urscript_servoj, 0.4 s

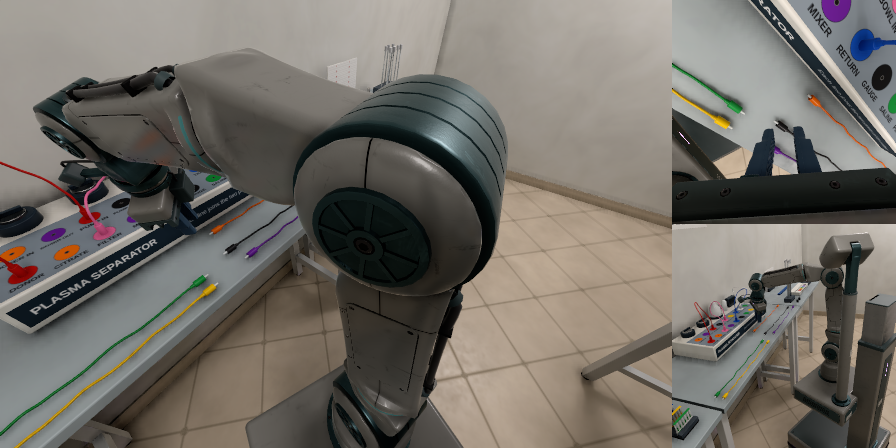R joints -11 -1 22 102 -15 70 -36, 438 179 122, 26 -13 -96, 91 -29 29, 21. Torso joints 285. Base. Camera -4 110 451, 64 -35 -69, -49 -87 0
servoj([-0.1857, -0.0209, 0.3804, 1.7831, -0.2559, 1.2304, -0.6208])
rq_move(206)
set_torso([0.285])
set_base([0.000, 0.000, 0.0000])

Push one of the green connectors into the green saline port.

servoj([-0.3173, 0.0689, 0.5019, 1.7995, -0.5150, 1.4684, -0.6630])
set_base([0.000, 0.000, -0.0002])
